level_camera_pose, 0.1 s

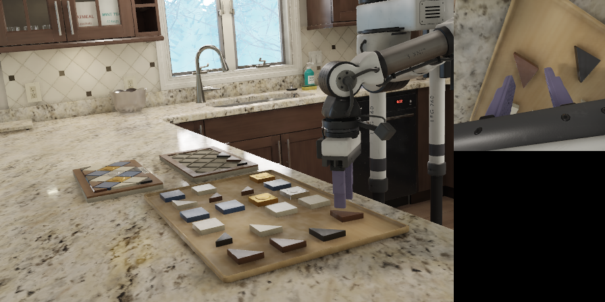R 198 297 882, -1 100 0, -45 0 -89, 45. Base. Camera 348, -2 21 98, 100 9 0
R549574471499600500455500411045 B500500500

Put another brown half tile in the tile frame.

R549575471500600500454500411045
